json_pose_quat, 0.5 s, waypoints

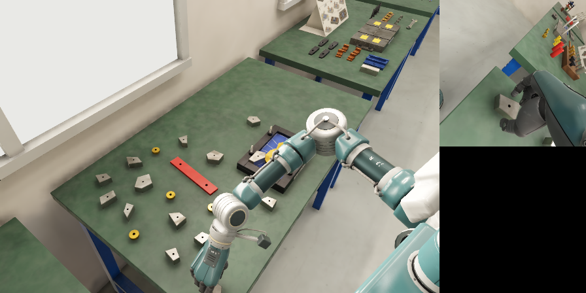R 362 168 873, 0 0 -100, -40 92 0, 29, tips 15 16 125, 15 77 125, 6 43 74, -10 40 66, -22 39 60. Base. Camera 99 374 1696, 56 -45 -69, -61 -79 2
{"arm": {"position": [0.362, 0.168, 0.873], "rotation": [0.000, -0.204, 0.979, 0.001], "gripper": 0.029, "thumb": [0.015, 0.016, 0.125], "index": [0.015, 0.077, 0.125], "middle": [0.006, 0.043, 0.074], "ring": [-0.010, 0.040, 0.066], "little": [-0.022, 0.039, 0.060]}, "base": [0.000, 0.000, 0.000]}

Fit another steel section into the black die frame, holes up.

{"arm": {"position": [0.361, 0.167, 0.868], "rotation": [0.001, -0.204, 0.979, 0.001], "gripper": 0.023, "thumb": [0.015, 0.021, 0.125], "index": [0.015, 0.073, 0.125], "middle": [0.006, 0.043, 0.075], "ring": [-0.010, 0.040, 0.065], "little": [-0.020, 0.039, 0.059]}}
